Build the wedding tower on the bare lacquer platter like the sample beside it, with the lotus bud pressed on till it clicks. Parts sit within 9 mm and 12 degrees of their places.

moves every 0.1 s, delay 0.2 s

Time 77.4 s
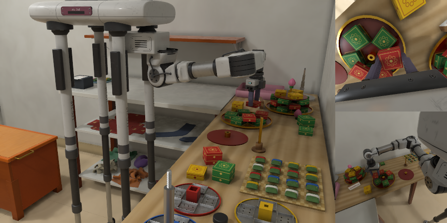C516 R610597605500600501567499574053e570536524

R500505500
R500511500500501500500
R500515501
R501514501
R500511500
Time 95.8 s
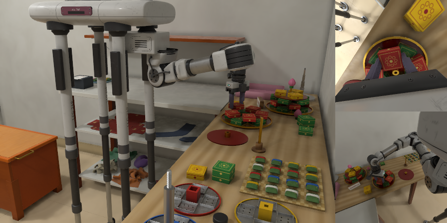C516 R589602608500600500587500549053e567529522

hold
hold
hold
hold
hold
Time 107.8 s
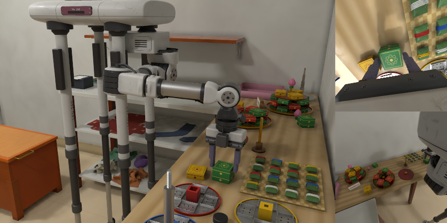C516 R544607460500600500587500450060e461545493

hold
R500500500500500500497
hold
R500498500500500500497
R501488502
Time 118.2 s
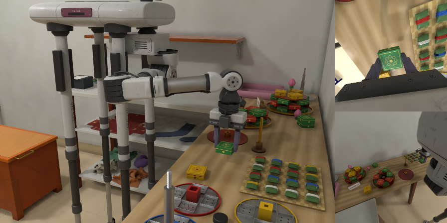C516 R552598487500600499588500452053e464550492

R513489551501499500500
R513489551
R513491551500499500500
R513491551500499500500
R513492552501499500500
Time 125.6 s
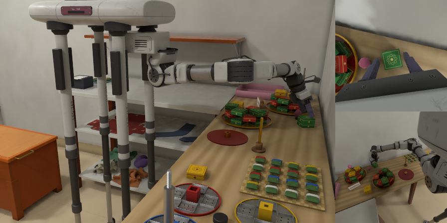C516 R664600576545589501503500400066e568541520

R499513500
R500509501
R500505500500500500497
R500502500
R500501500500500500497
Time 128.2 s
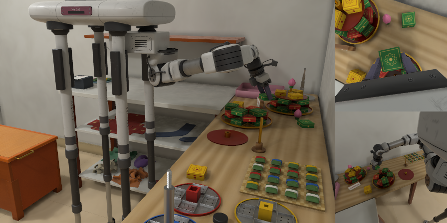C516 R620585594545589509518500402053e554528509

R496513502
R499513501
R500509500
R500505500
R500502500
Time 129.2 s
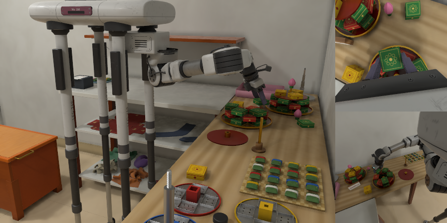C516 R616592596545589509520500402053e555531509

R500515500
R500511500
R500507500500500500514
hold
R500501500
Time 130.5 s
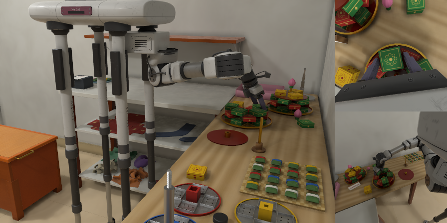C516 R616599596545589509520500402067e556534509

R534482487500503500500
R544494483500504501500
R548503482500505500500
R549509481500505500500
R548512481500505500500
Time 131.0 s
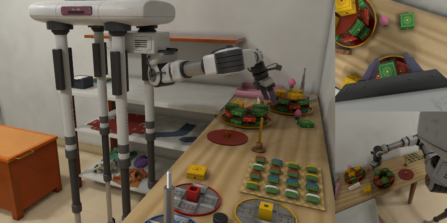C516 R629590591544589507516500401067e556531510

R548513481500505499500
R546514482500504499500
R539513484499504499500
R531512488499503500500
R520512493500502500500
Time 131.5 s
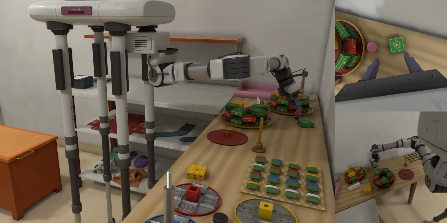C516 R656596580544590504506501400067e566539517

R511515496
R504516498500501499500
R501514500
R500510500
R500507500
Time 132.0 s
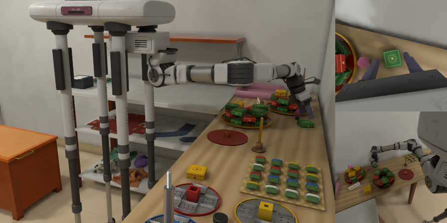C516 R664603576545589502503501400067e568543519

hold
hold
hold
R500505500500500500497
R499511499500500500496
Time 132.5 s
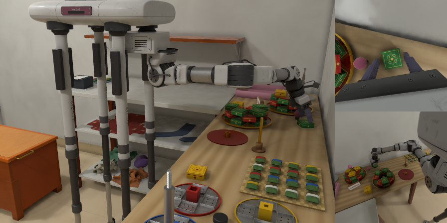C516 R664606576545589502503500400067e568545519

R500514499
R500513500
R500510501
R500505500499499499497
hold
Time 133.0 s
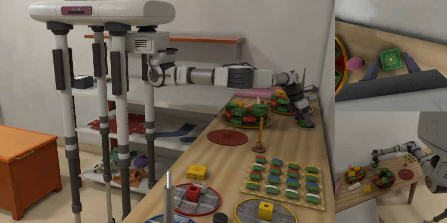C516 R664612576545589502503500400063e569547519

R500500500500500500497
hold
R500500500500500500497
R500500500500500500500
R500500500500500500497
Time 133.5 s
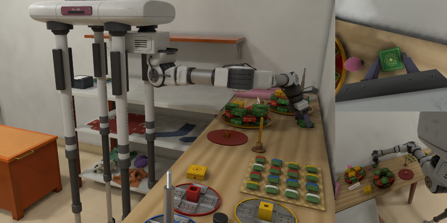C516 R664612576545589502504500400055e569548519

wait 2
R499497500
R498486501
R495476503500501500500
R482470509
R469470515501502500500
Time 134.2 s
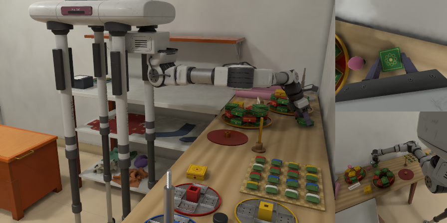C516 R663609577546589502504500400053e568546519

R462471519501503500500
R460473520500503500500
R458475521500503500500
R457477522500503501500
R456481522500503501500
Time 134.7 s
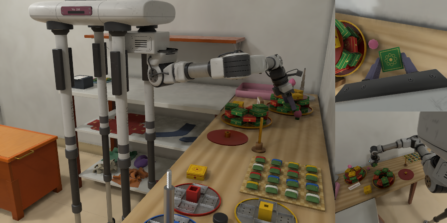C516 R646593586546589500500500400053e564536516

R455485523500503500500
R453489524500504500500
R453493524500504501500
R453497524500503501500e507498509
R456500522500503501500e511507509
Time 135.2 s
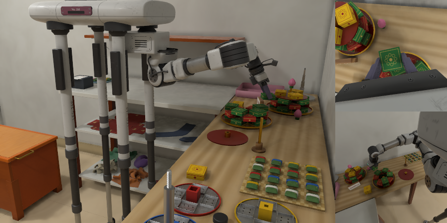C516 R622585598546589497493500400053e561526517

R463501519e510504510
R471503515501502500500
R481507510
R490511506
R496513502
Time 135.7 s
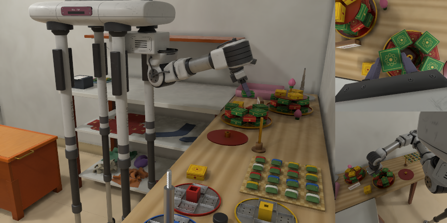C516 R602585609546589495489501401053e565525522

R499513500
R500510500
R500506500
hold
hold
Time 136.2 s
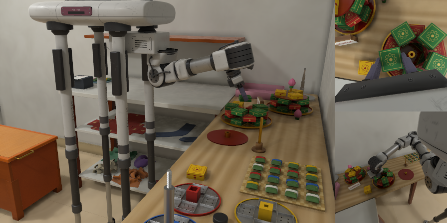C516 R601591610545589495489501401053e567528523

R500501500
R500505501
R500510501
R501514500
R501515500
R500512500
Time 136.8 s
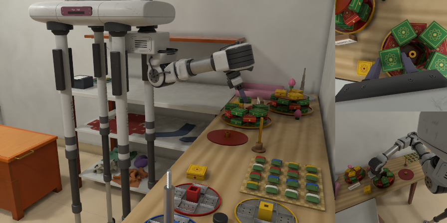C516 R601594610545589495489501401053e568529524

R499507500500500500513
hold
hold
hold
hold
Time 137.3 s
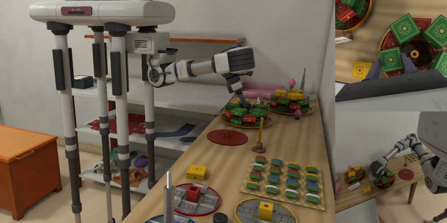C516 R601599610545589495489501401053e569531524

hold
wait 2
R500488499499500500500
R500476495499500501500
R498473478500500503500
R496477461500500505497
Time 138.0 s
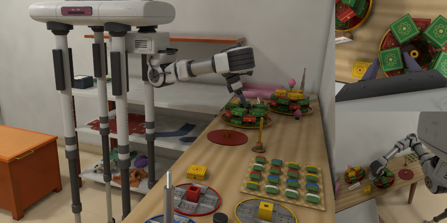C516 R601597610545589495489500401066e569530524

R495480451501500507500
R495483449500500507496
R495485448500501507497
R495486448500501507500
R495487447500500507497e457510472
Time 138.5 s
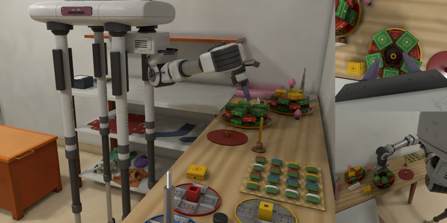C516 R598584587536593496489500401060e545528503

R495488447500500508500e459512475
R495489447501500508497e461510481
R494490447500500508500e464508485
R494491447500500507497
R495492447500500507500
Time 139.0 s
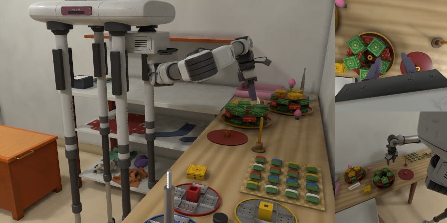C516 R595578562524597498489500401054e527533492

R494494446500501507497
R494495446500501508500
R494496447500500508497e478493498
R495496448500500507500e479487500
R495497455500500506497e486489501
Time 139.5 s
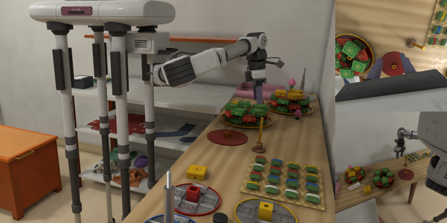C516 R591574533511599499488500401048e511536488

R496500465500500505500e492497500
R498505477500500503497e495502499
R499510487e496496501
R500513495499500501497e495490502
R500513499e497494501
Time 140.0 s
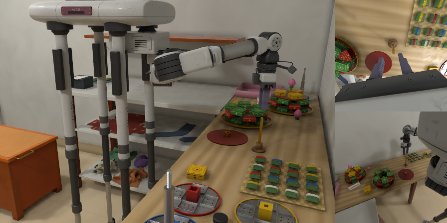C516 R589573512500600500489500401039e504533487

R500510500500500500497e499500500
R500507500
R500503500500500500497
hold
hold
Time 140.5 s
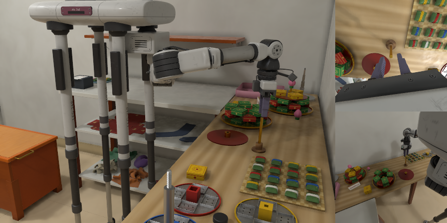C516 R588579510500600500489500401033e502531488

R499508501
R498517501
R498520501
R500518500500500499497
R500513500
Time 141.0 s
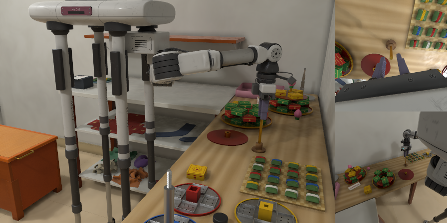C516 R588583510499600500489500401030e502533487

R500507500
R500503500
hold
hold
R500500500500500500472
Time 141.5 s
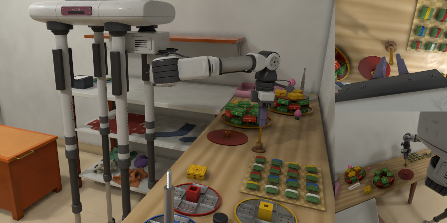C516 R588589510500600500489500401027e502536487

hold
hold
hold
hold
hold
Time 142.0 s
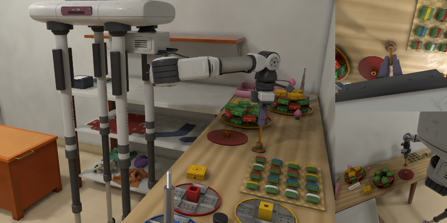C516 R588589510500600500489500401009e502536487

R500488500
R500474500501500500500
R500461501
R500455503
R501456515
R503462528
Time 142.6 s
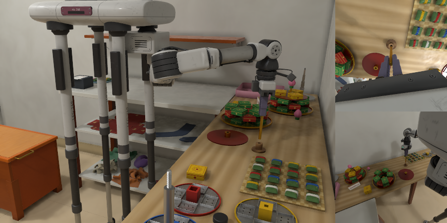C516 R588577511500600501489501401009e502531488

R505474540
R505487547
R505496551
R505501552
R506503552
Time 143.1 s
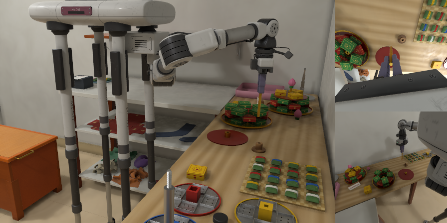C516 R590562532500600500489500401009e511519493

R506504552e535501509
R505504552e539509508
R505504552e538503513
R506505552e537497518
R505506552e542507518
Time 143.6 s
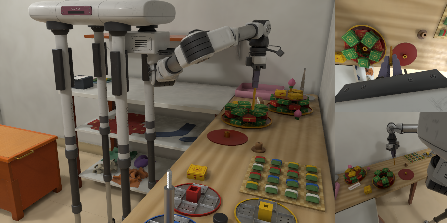C516 R594564557500600500489500401009e526518497

R505507551e542508520
R505510548e536502523
R504513541
R503517532
R502519520
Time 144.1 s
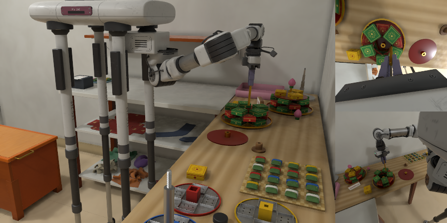C516 R597568584500600500489500401009e547519508

R501518512
R501515505
R500512501
R500507500
R500504500
